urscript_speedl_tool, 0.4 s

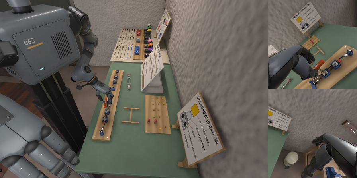R -164 262 106, 0 100 0, 88 0 -47, 96, tips 17 -13 122, 29 106 123, 6 107 125, -18 107 121. L -178 637 580, 0 100 -1, -99 0 16, 29, tips 17 -24 124, 26 -70 125, 6 -70 124, -13 -41 66. Base. Camera 794, 1 68 73, 100 -2 0

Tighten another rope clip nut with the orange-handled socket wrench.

speedl(in_tool([0.000, 0.000, 0.000, 0.00, 0.00, 0.00]), a=5) # right
rq_move(0) # right
set_thumb([0.000, 0.000, 0.000]) # right
set_index([0.000, 0.000, 0.000]) # right
set_middle([0.000, 0.000, 0.000]) # right
set_ring([0.000, 0.000, 0.000]) # right
speedl(in_tool([-0.002, 0.002, 0.045, 0.00, 0.00, -0.15]), a=5) # left
rq_move(177) # left
set_thumb([0.000, 0.000, 0.000]) # left
set_index([0.000, 0.000, 0.000]) # left
set_middle([0.000, 0.000, 0.000]) # left
set_ring([0.000, 0.000, 0.000]) # left
set_base([0.000, 0.000, 0.000])
